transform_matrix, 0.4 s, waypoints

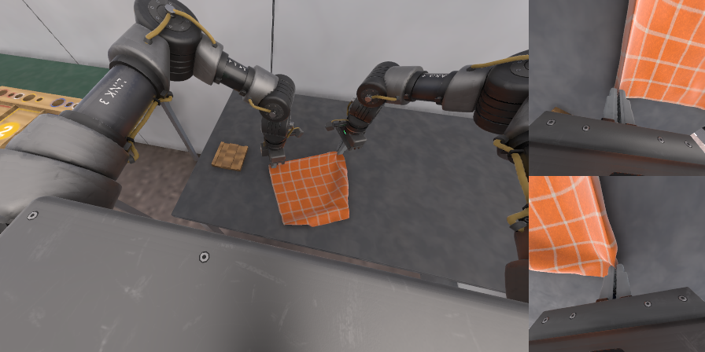R 604 -188 847, 0 1 -100, 90 43 1, 2. L 487 58 846, 0 -1 -100, -93 -38 0, 2. Base. Head 12 60. Camera 116 14 1402, 49 10 -87, 21 -98 0
right matrix: -0.427 0.904 0.003 0.604 0.904 0.427 0.006 -0.188 0.004 0.006 -1.000 0.847; gripper: 0.002
left matrix: 0.376 -0.927 0.005 0.487 -0.927 -0.376 -0.007 0.058 0.009 -0.002 -1.000 0.846; gripper: 0.002
base: 0.000 0.000 0.000
head: 0.210 1.048

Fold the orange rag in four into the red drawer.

right matrix: -0.427 0.904 0.002 0.606 0.904 0.427 0.000 -0.189 -0.001 0.001 -1.000 0.916; gripper: 0.000
left matrix: 0.350 -0.937 -0.002 0.485 -0.937 -0.350 -0.001 0.059 0.000 0.002 -1.000 0.916; gripper: 0.000
base: 0.000 0.000 0.001
